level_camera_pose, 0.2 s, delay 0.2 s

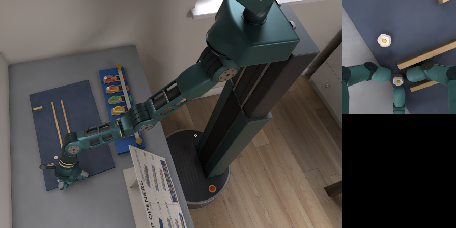R -313 1129 307, 0 100 0, 54 0 84, 26, tips 0 -21 136, 18 11 136, -18 10 136. Base. Camera 1135, 7 87 49, 100 -9 0
R422782327500600500554500584026t500500500i500500500m500500500 B500500500

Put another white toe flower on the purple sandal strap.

R422783327500600500554500584018t500505500i496498500m504498500
